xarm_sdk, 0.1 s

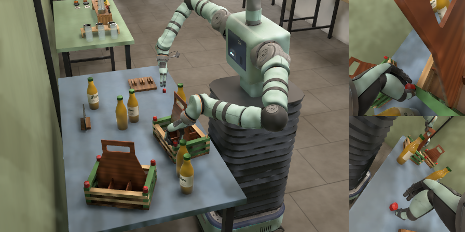R 334 -340 56, 0 0 -100, 39 92 0, 33, tips 12 17 105, 17 62 105, 3 62 106. L 450 243 105, -4 0 -100, -97 24 3, 15, tips 13 -25 104, 18 -53 105, 4 -53 105. Base. Camera 802 1418 1019, -24 -81 -54, -96 29 -1
right.set_servo_cartesian([334.3, -340.1, 55.8, -180.0, -0.1, 156.9])
right.set_gripper_position(345)
right.move_thumb(12.4, 16.7, 104.7)
right.move_index(17.3, 62.3, 105.2)
right.move_middle(3.0, 61.7, 105.8)
left.set_servo_cartesian([449.6, 243.0, 105.0, 178.0, -0.5, -104.0])
left.set_gripper_position(156)
left.move_thumb(12.8, -25.5, 104.4)
left.move_index(17.8, -53.0, 105.4)
left.move_middle(3.8, -52.7, 105.0)
base.move(0.0, 0.0, 0.0)

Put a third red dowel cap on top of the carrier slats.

right.set_servo_cartesian([334.4, -340.3, 55.7, -180.0, -0.2, 156.9])
right.set_gripper_position(342)
right.move_thumb(12.5, 16.8, 105.0)
right.move_index(17.3, 62.4, 105.2)
right.move_middle(3.0, 61.9, 105.8)
left.set_servo_cartesian([449.8, 243.0, 105.0, 178.0, -0.5, -104.0])
left.set_gripper_position(152)
left.move_thumb(11.8, -25.8, 105.4)
left.move_index(18.3, -54.0, 105.9)
left.move_middle(3.8, -50.6, 103.7)
